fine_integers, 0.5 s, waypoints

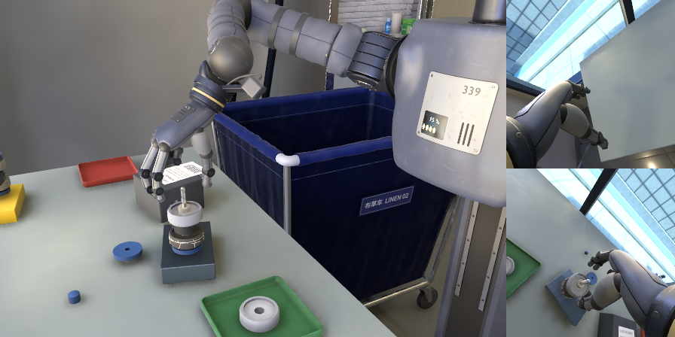R 525 -191 157, 0 0 -100, 100 2 0, 71, tips 15 4 124, 24 89 125, 6 89 125, -10 40 66, -21 39 59. L 466 363 229, 0 0 -100, -100 0 0, 96, tips 15 12 123, 21 -106 124, 4 -106 125, -13 -107 122, -28 -104 102. Base. Camera 764 430 465, -48 -79 -39, -85 52 -1
52476,-19136,15711,22004,22357,-2,7084,1500,350,12449,2398,8923,12542,619,8946,12542,-973,4040,6586,-2148,3890,5942,46601,36261,22908,22218,-22206,-2,9600,1504,1198,12309,2111,-10566,12423,402,-10620,12530,-1256,-10690,12154,-2816,-10437,10222,0,0,0

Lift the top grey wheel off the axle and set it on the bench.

52534,-19143,11310,22003,22363,-1,7089,1509,323,12450,2392,8928,12539,615,8948,12543,-973,4040,6501,-2112,3938,5910,46586,36293,22972,22219,-22207,-5,9600,1503,1198,12309,2111,-10566,12424,402,-10620,12530,-1256,-10690,12154,-2816,-10437,10222,-24,2,0
